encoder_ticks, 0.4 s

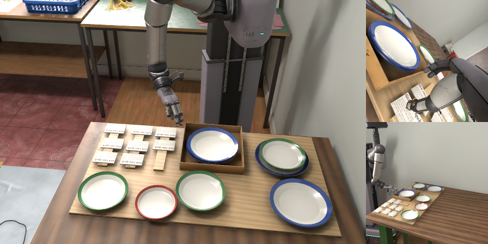R joints 131 37 -43 132 -64 73 -2, 324 -325 78, 33 7 -94, 92 18 34, 59, tips 13 3 104, 20 75 105, 5 75 105, -8 33 55. Torso joints 743. Base. Camera 1228 -450 796, -77 13 -62, 16 99 1
3539,2465,1555,3551,1314,2879,2022,59,13,3,104,20,75,105,5,75,105,-8,33,55,743,0,0,2048

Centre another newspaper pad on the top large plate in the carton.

3557,2412,1507,3536,1426,2736,2163,59,13,4,104,20,75,105,5,75,105,-8,33,55,743,0,0,2048
